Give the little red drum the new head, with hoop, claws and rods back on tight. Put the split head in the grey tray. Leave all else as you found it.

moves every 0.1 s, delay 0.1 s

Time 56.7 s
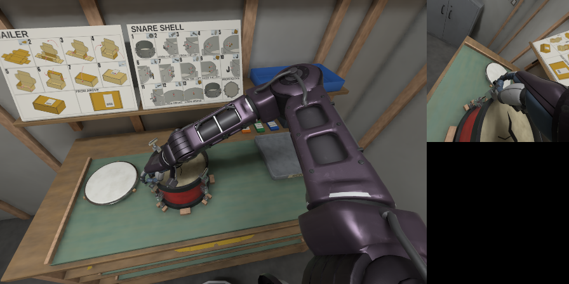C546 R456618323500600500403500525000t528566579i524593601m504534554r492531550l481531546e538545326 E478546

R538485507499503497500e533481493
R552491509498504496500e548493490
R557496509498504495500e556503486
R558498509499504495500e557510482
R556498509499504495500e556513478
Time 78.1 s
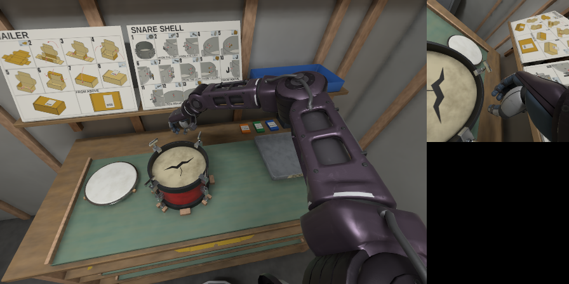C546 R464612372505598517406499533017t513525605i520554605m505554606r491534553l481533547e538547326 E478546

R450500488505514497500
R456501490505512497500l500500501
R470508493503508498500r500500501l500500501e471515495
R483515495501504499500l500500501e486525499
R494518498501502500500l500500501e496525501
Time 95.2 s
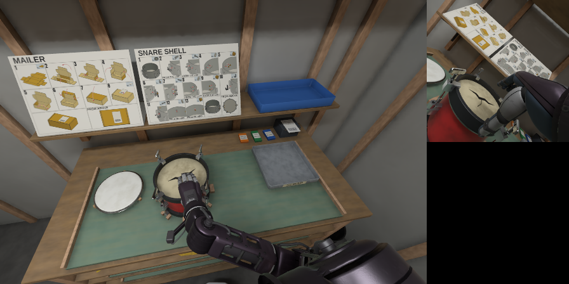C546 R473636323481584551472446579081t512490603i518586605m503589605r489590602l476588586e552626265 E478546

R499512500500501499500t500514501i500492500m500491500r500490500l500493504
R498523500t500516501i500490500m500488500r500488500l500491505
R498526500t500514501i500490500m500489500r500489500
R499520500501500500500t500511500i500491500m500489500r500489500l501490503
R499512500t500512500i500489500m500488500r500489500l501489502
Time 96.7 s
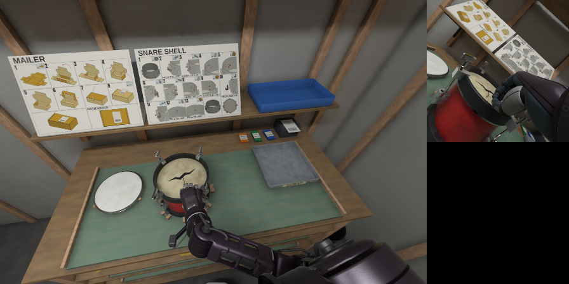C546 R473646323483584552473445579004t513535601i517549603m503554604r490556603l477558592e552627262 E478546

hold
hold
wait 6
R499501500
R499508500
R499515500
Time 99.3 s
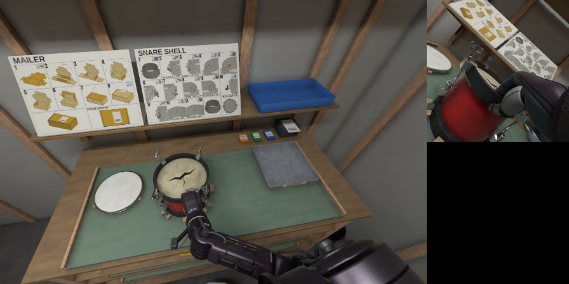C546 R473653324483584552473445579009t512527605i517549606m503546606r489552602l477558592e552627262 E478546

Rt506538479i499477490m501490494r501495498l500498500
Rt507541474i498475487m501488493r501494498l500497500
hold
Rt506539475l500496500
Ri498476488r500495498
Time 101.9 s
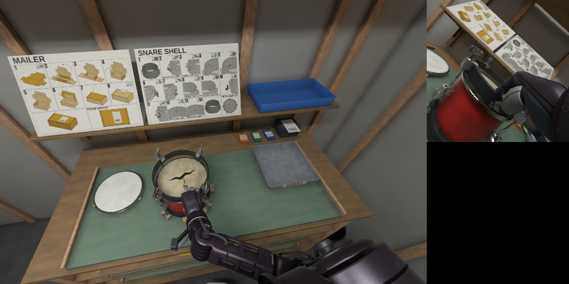C546 R473650323482582555473442577011t513531604i518548606m505561605r489551602l477555592e552627261 E478546

hold
R499494499500500500500
R499489499499500499500
R499485499499501499500
R499485499500501499500
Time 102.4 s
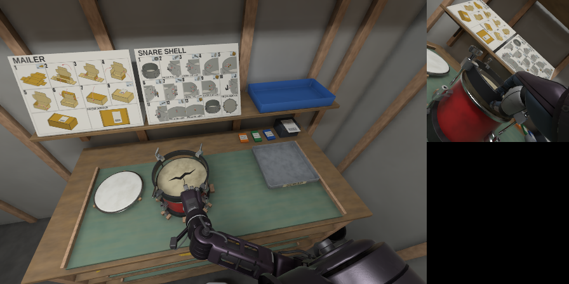C546 R473648323482583553473444579011t513531604i518548606m505561605r489551602l477555592e552627261 E478546

R499486499499501499500
R499487499499500499500
R499487499499500500500
R500486499500500500500
R500482498
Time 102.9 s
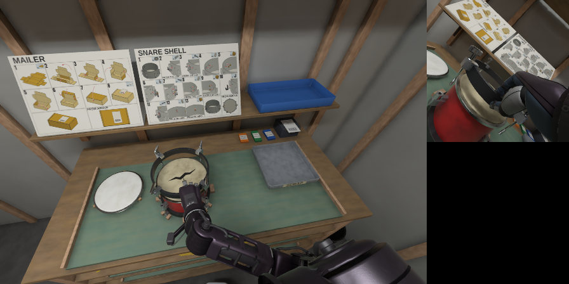C546 R473642323484586549473448581011t513531604i518548606m505561605r489551602l477555592e551627263 E478546

R499479498
R499479499e491503495
R499482499e489504488
R499489499e492503491
R499494499e496500496
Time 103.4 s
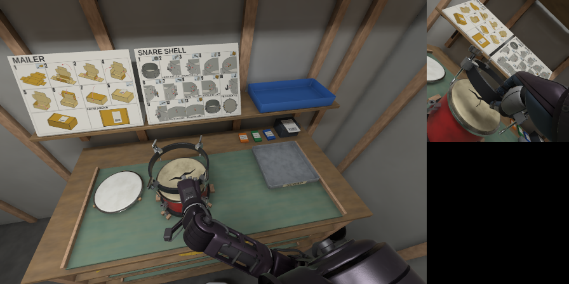C546 R473633323484586549472449581011t513531604i518548606m505561605r489551602l477555592e548628262 E478546

hold
R499499499501500500500
hold
hold
hold
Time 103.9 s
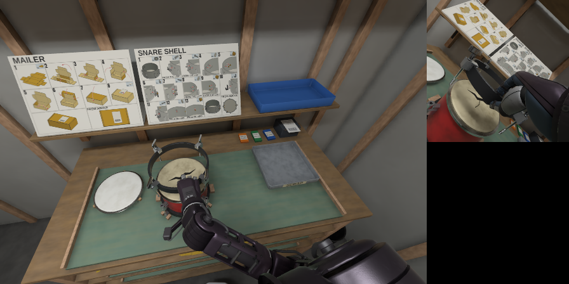C546 R473633323485586549472449582011t513531604i518548606m505561605r489551602l477555592e547628261 E478546

hold
hold
hold
Re497502492
Re488505476
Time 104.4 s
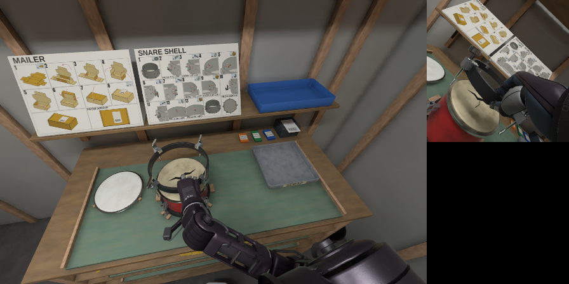C546 R473633323485586549472449581011t513531604i518548606m505561605r489551602l477555592e547628261 E478546

Re480506463
R499498498e475505458
Re472502458
Re469499460
R507497502
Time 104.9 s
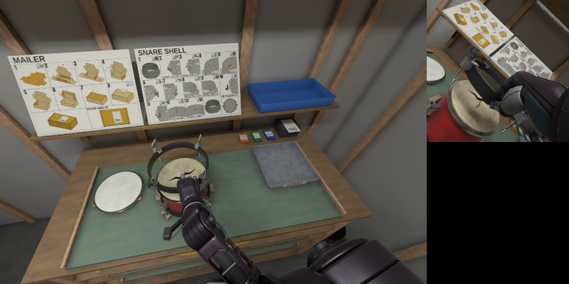C546 R473632323485586548472449582011t513531604i518548606m505561605r489551602l477555592e537631245 E478546

R518496505e518499503
R531494509503500501500e539497517
R541493513
R545492514502499500500
R545492513502499500500
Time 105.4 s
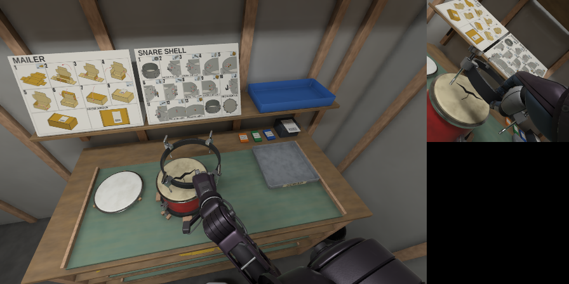C546 R486631327484586549472448581011t513531604i518548606m505561605r489551602l477555592e545630244 E478546

R545492513
R545492513503500500500
R545492514
R546492514503499500500
R546491514
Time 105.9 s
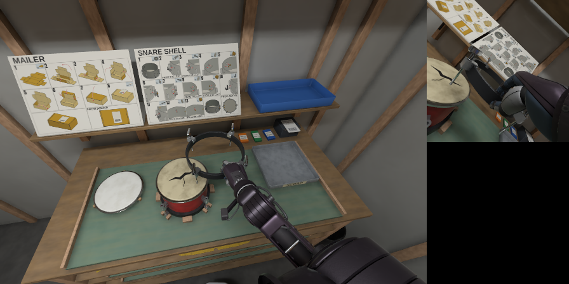C546 R510627334484585550471447580011t513531604i518548606m505561605r489551602l477556592e569621249 E478546

R545491513
R545491514
R545490514503501500500
R544487514503502500500
R542483513503504500500
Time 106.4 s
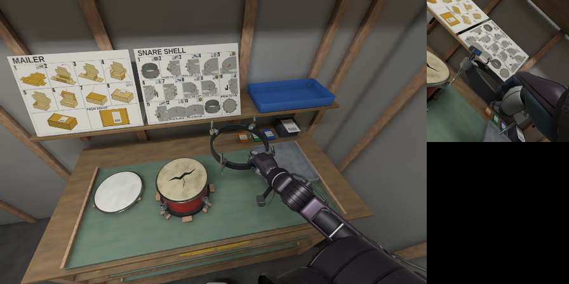C546 R533623341484584551470447579011t513531604i518548606m505561605r489551602l477556592e589605250 E478546

R539479513502506500500
R538474513502509500500
R535470513502511500500
R531466512502513500500e509484505
R529463512502514500500e507486508
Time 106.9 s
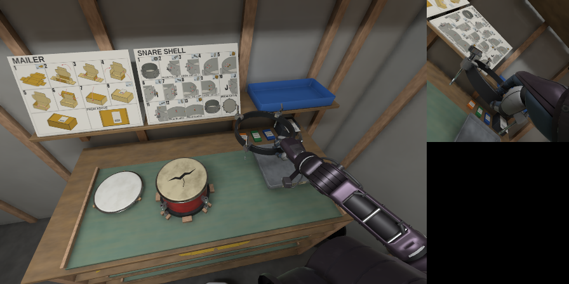C546 R553612348491584553481446582011t513531604i518548606m505561605r489551602l477556592e598593249 E478546

R527462512502515500500e503491511
R525463515502516500500e501493517
R520466520502516500500e501492525
R513474527502513500500e500489533
R505483532502511500500e499485537
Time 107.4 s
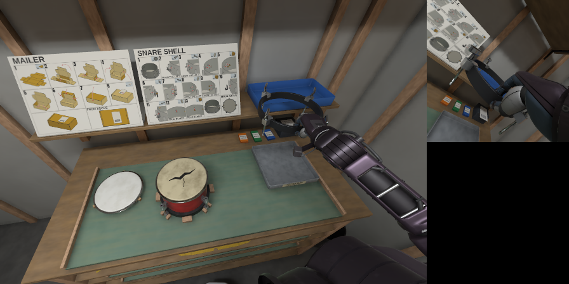C546 R567595357505584554503446584011t513531604i518548606m505561605r489551602l477555592e601586258 E478546

R499491535502509499500e498480539
R495494535502507499500e497475539
R493496533502506499500e496472537
R493498530502505500500e494474533
R495498528502505500500e490486529
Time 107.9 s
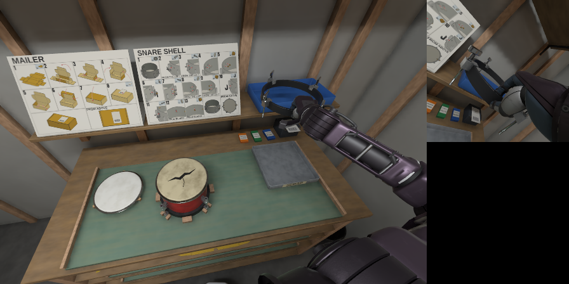C546 R567592374513584553515446583010t513532604i518548606m505561605r489551602l477556592e600574277 E478546

R495498529502505500500
R493497533502505499500
R491498536501505499500
R490498536501506499500
R490498535502506499500
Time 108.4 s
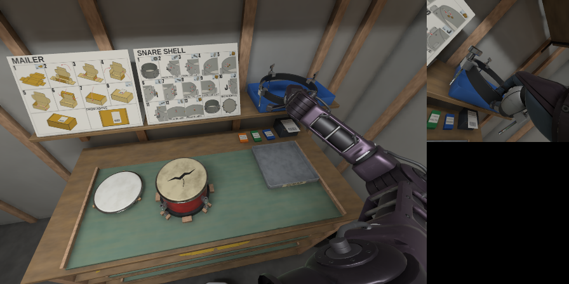C546 R565591391517584551523447581010t513532604i518548606m505561605r489551602l477555592e590579292 E478546

R490498535502505499500
R490498534502505500500
R490498534502505500500
R491498534502506499500
R491497533502505499500
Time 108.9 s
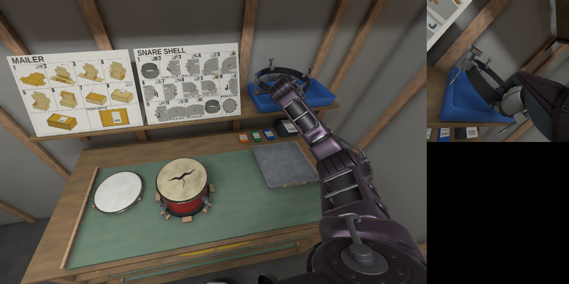C546 R562591410522585548532447578010t513532604i518548606m505561605r489551602l477556592e571585307 E478546

R491497526502504498500
R492497517503503498500
R495497508
R497497501502500499500
hold
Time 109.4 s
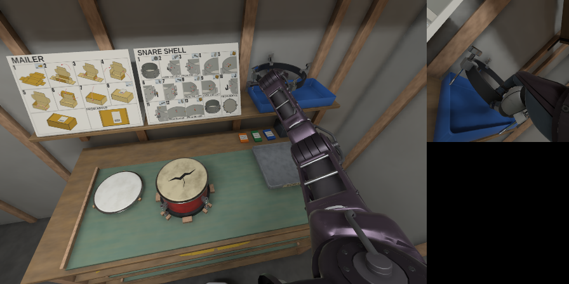C546 R561591420526584547537446576010t513532604i518548606m505561605r489551602l477556592e557581316 E478546

hold
hold
hold
hold
R499496497
R499496496
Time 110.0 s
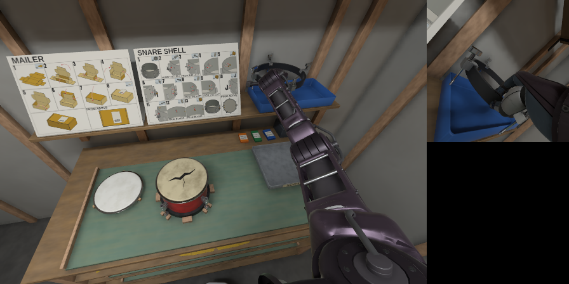C546 R560591420526584547537446576010t513532604i518548606m505561605r489551602l477556592e557580316 E478546

hold
hold
hold
hold
R498502498
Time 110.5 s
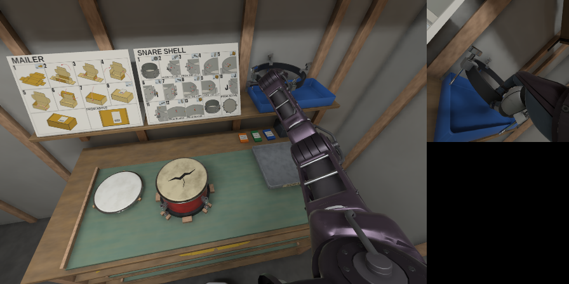C546 R560591420526584547537446576010t513532604i518548606m505561605r489551602l477556592e557581316 E478546

R497507497502501499500
R497510497502502499500
R498511497
R499513497
R499516497
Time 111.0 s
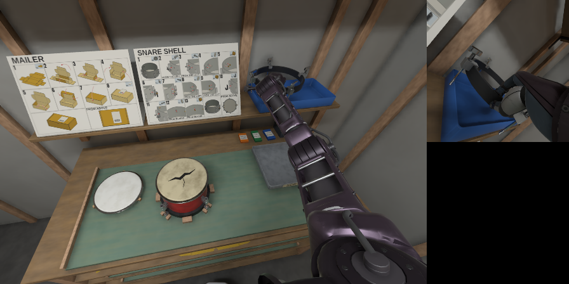C546 R560596420527584547538446575010t513532604i518548606m505561605r489551602l477556592e556583316 E478546

R499516498
R499517498
R499514498
R499511497
R499508497
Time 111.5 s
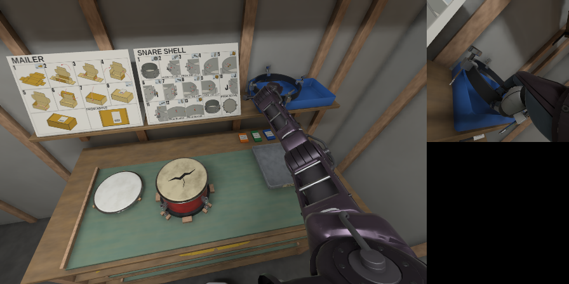C546 R560605420527584547538446575011t513532604i518548606m505561605r489551602l477556592e554586315 E478546

R499507497
hold
R499499498
hold
hold
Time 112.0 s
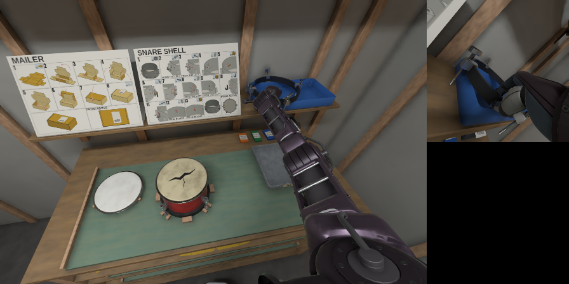C546 R560609420527584547538446575010t513532604i518548606m505561605r489551602l477556592e554587314 E478546

R499497497
hold
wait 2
R499498498500500500500t503528485i499482492r500496498l500498500
Rt501509497i500494498r500499500l500499500
Rt500499500i501501500m500501500r500501500l500501500
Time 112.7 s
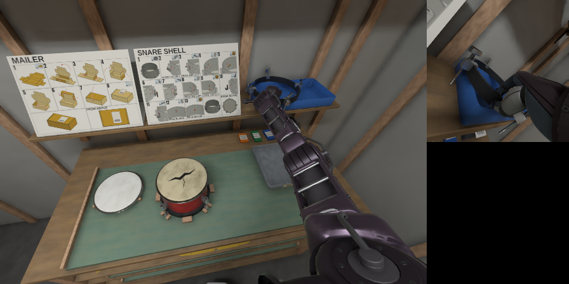C546 R560609420527584547538446575011t512532604i517548606m505561605r489552602l477556592e554587315 E478546

Rt501497500i501503500m500504500r500503500l500504500
Rt500498500i500502500m500501500r500503500l500504500
Rm500497500l500501500
Rt500499500m500493500l500498500
Rm500492500l500498500
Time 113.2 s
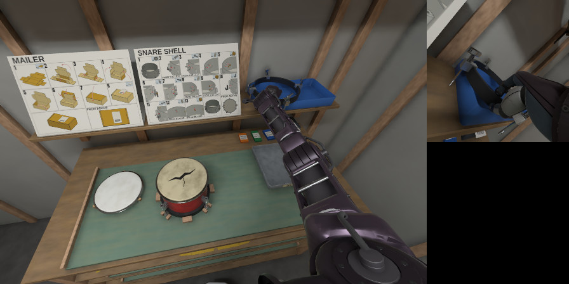C546 R560608420527584547538446575017t512528604i517552606m505562605r489555603l477559592e554587315 E478546

R499498498
R499493498
R500487498
R500484498
R499484497t500497500i500504499m499500500
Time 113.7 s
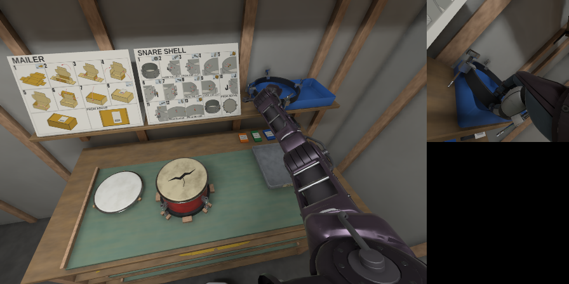C546 R560606420527584547538446575013t512527604i517552606m505554605r489555603l477557592e554586315 E478546

R498483496m498501500
R497481494i500503499
R496482492i500501500
R496485492
R497491494
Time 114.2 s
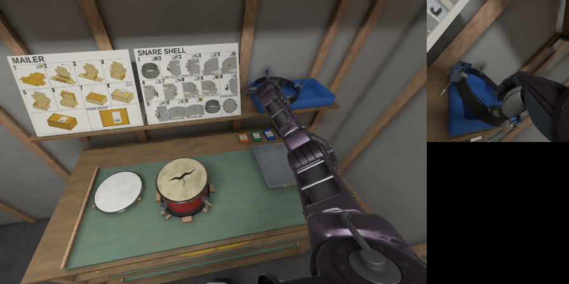C546 R559598418527584547538446575018t512525604i517555605m504555605r489555603l477557592e556585315 E478546

hold
hold
hold
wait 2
R500499499
hold
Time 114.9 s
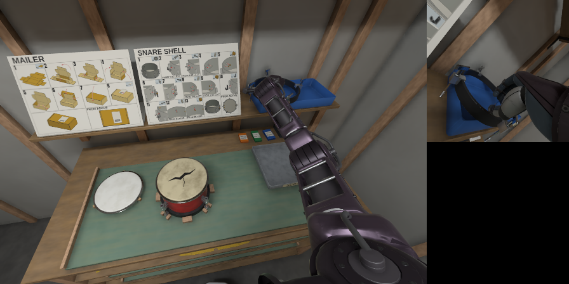C546 R558596417527584547538446575018t512525604i517555605m503555605r489555603l477557592e557585315 E478546

hold
R500499496
R500499488501497500500e517504490
R502500478503493500500
R503500466504489500500
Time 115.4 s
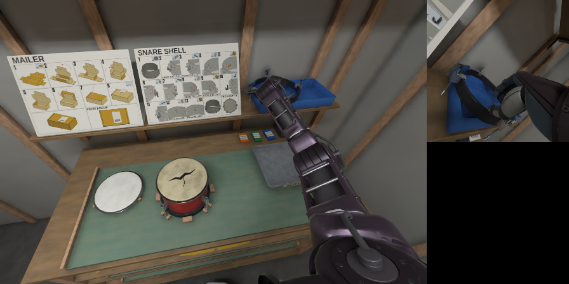C546 R559596415526584549536445576018t512525604i517555605m503555605r489555603l477557592e560586313 E478546

R504500456505486499500
R504500449506483499500
R504500447506482499500e560485450
R503500449505483500500e555474452
R502500453505484500500e547463457
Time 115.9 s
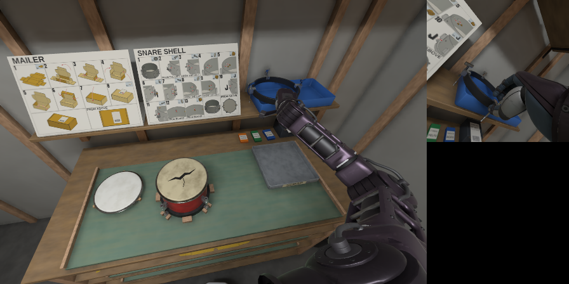C546 R560596393513578562515437576018t512525604i517555605m503555605r489555603l477557592e585587294 E478546

R500500461504486500500e535461467
R499500470503489499500e523471474
R498500483502494500500e511485486
Re504494495
R499500500500499500500
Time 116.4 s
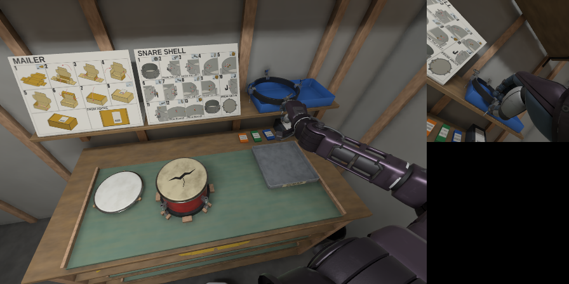C545 R560596378501574567501433574018t512525604i517555605m503555605r489555603l477557592e600573278 E478546

hold
hold
hold
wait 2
R498500500
R498500501
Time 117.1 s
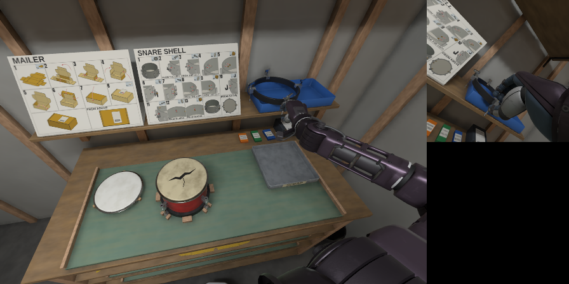C546 R561596378501574567500433574018t512525604i517555605m503555605r489555603l477557592e601572278 E478546

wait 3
Rt500499500i500501500
Rt500492502i501509502m500505501r501497498l500499500
Rt500481502i502521502m500516502r502485488l502490496
Rt500471500i502526500m501527501r502478472l505480485
Rt501473497i502524497m502529499r501483462l506478470
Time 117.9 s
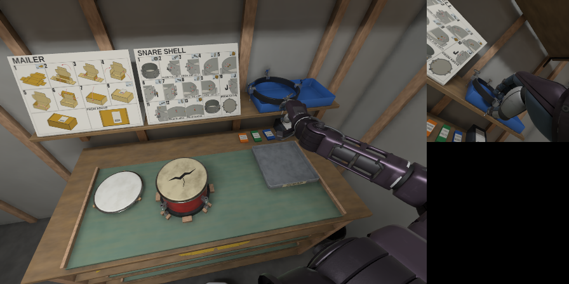C546 R560597379501574567500433574033t512517606i518565607m503560606r490550599l477554591e601572278 E478546

Ri501515497r501494467l503486465
Rt500491498r500500481l500496477
Rr500500495l500500490
Rr500500498
Rl501500498
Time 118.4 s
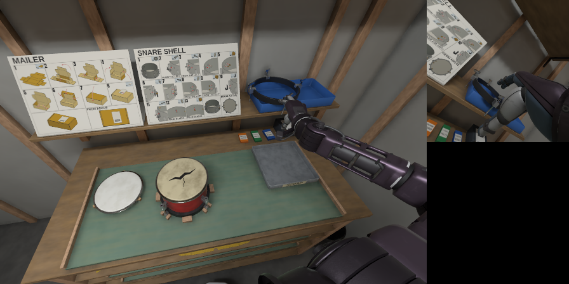C546 R560597379501574567500433574081t512489603i520589604m505589605r491533557l482533553e601572278 E478546

R499502499
R499507499r500500499e500509499
R499514499l500500498e500516500
R499520500e500521500
R499525500e499525500
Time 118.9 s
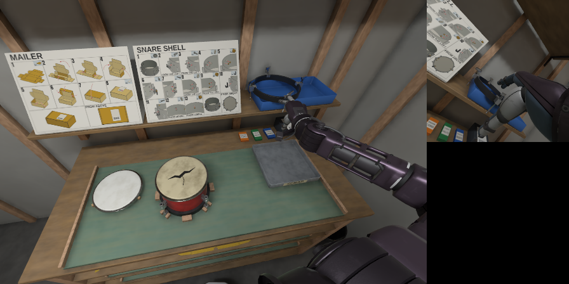C546 R561597378501574567500433574081t512489603i520589604m505589605r492533556l482533551e601572278 E478546

R498528500e498528500
R498526500e499526500
R498521500e500523500
R499520499e500522500
R499521499e500522500
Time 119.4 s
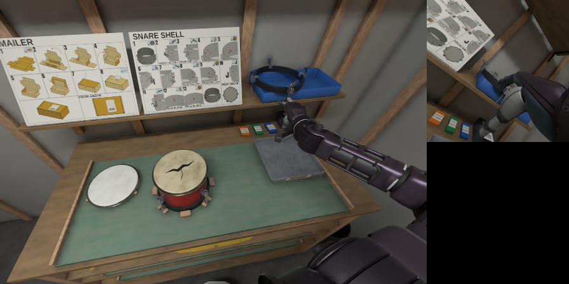C546 R560598379501574567500433574081t512489603i520589604m505589605r492533556l482533550e600573278 E478546

R499522499e500522500
R499522500e500522500
R499521500e500522500
R498521500e500522500
R498521499e500522500
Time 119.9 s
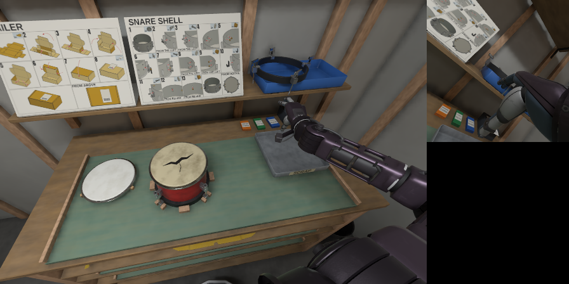C546 R561598379501574567500433574081t512489603i520589604m505589605r492533556l482533550e600573278 E478546

R499521499e500522500
R499521500e500522500
R499518500e500519501
R499512500e501513501
R499506499e501506501
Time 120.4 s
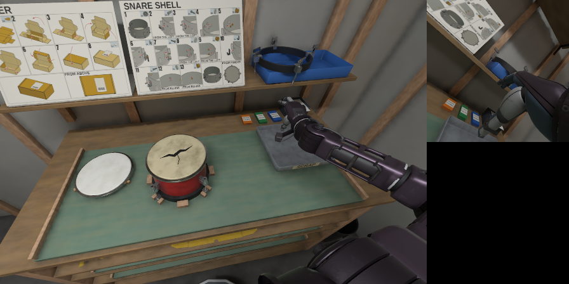C546 R561598379501574567500433574081t512489603i520589604m505589605r492533556l482533550e600573278 E478546

Re500502501
hold
hold
R487501494500498500500t500511501i500490501m500489500
R475501487501495500500t500512501i500488501m500488500
R464501481502493500500t500513501i500488500m500488500
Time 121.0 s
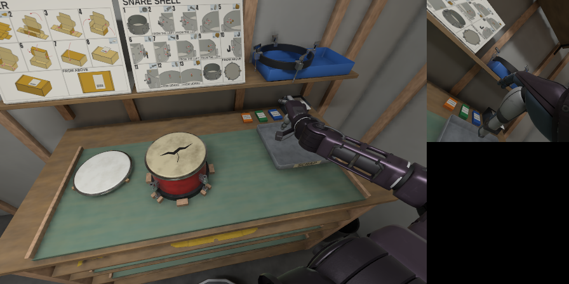C546 R559597378500574567500433574081t512491604i520586605m505587605r492533556l482533550e601573278 E478546

R459500479502491500500t500512500i500490500m500488500
R457501479502490501500t500513500i500489500m500488500e496511501
R457502478502490501500t500512500i500488500m500488500
R457502478502491501500t500511500i500489500m500489500
R457501478502491501500t501509499i500496499m500495499r500501499l500500499
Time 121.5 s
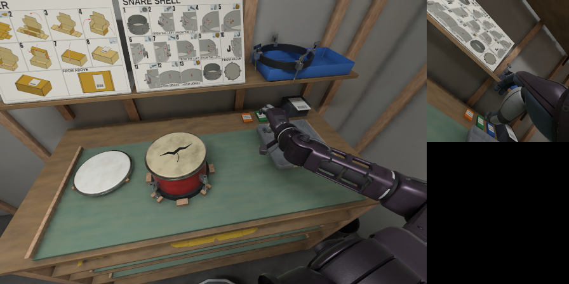C546 R539597368489572569489430571043t512512605i520567606m505567605r492533556l482533550e599579278 E478546

R457501478502490500500t500502500i500496500m500496500l501500500
R457501478502490500500t501505499i500495499m500496499l501500500
R457501478502490501500t502519495i499488498m500489497r500500498l500501498e486519506
R457501478502490501500t500507499i499497499m500497499r500499500l499500500
R458502477502491501500t499495501i500504501m500503501r500500501l500500501
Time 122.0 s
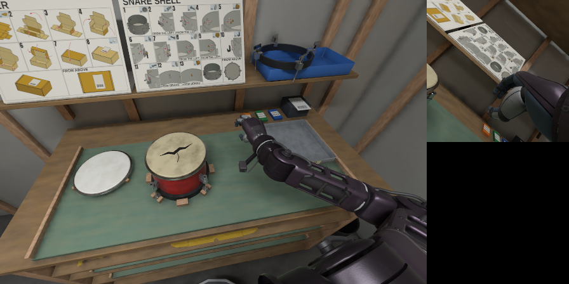C546 R517597357478569569479428566020t513524603i520556604m505556604r492534555l482533549e592590280 E478546

R460502476502492501500l500500501
R463503476502493501500
R468503476502494501500
R471504476502496501500e482520496
R473505474503496502500
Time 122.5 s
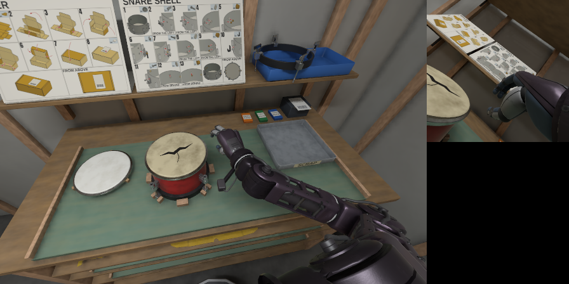C546 R498599345468566568472425560028t512519604i520560605m505559605r492534556l482533550e582603281 E478546

R474505474503497502500
R475505473503497502500
R475505474503498501500
R475506474503498501500
R480510478502498501500e485515484
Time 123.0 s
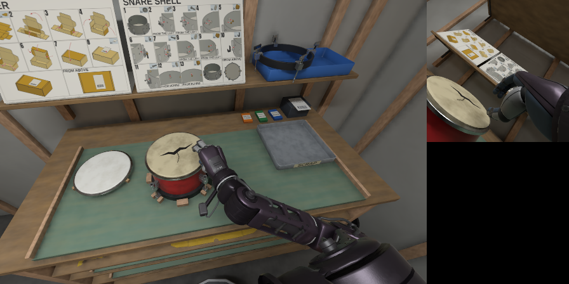C546 R485601332463561569471421554028t512519604i520560605m505559605r492534556l482533550e571615275 E478546

R485513482502498501500e492510484
R493517488e499506484
R498517494e503503486
R500511498e503500492
Re502499497
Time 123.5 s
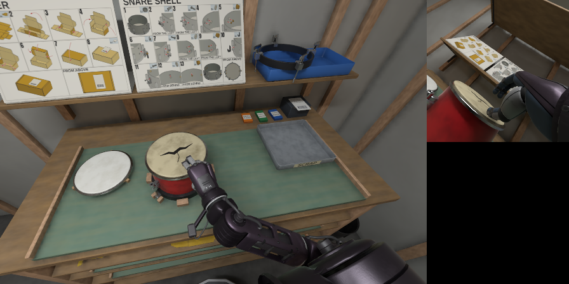C545 R479607324460559570471419551028t512519604i520560605m505559605r492534556l482533550e567620267 E478546

hold
hold
hold
R499510499
R498519500
R497519502
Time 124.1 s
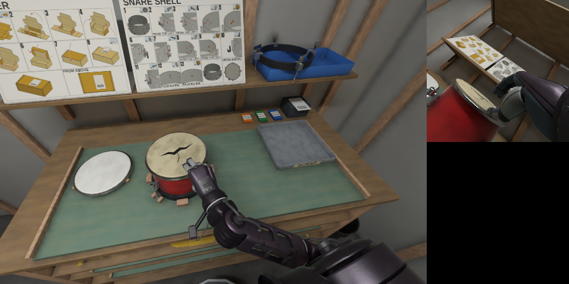C546 R479610324460559570471419551028t512519604i520560605m505559605r492534556l482533550e567620265 E478546

R496513506
R494506508
R493500509
R495494506
R498490502
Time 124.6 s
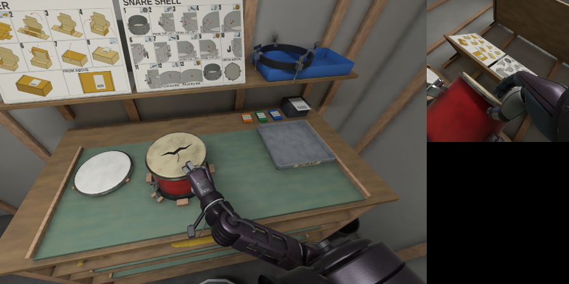C546 R477616327460559570471419551028t512519604i520560605m505559605r492534556l482533550e565622265 E478546

R499488500
R499488500
R499488500e501497510
R499489499
R499493499
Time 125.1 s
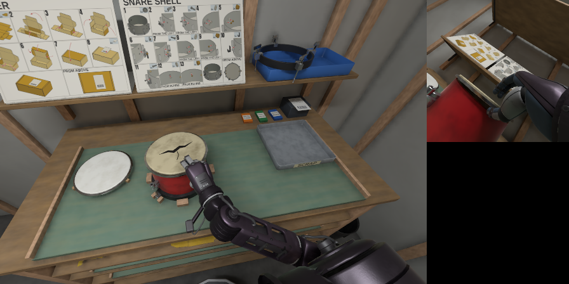C545 R477610328460559570471419551029t512519604i520560605m505559605r492534556l482533550e565621269 E478546

R499497500
R497499505
R494500509
R492500511
R492500511
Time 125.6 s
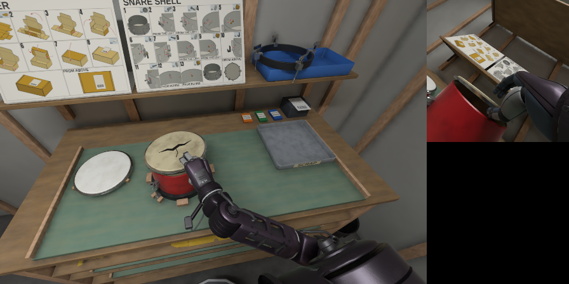C545 R476608330460559570471419551029t512519604i520560605m505559605r492534556l482533550e564621271 E478546

R493500511
R493501510
R494504508
R496507505
R496507505
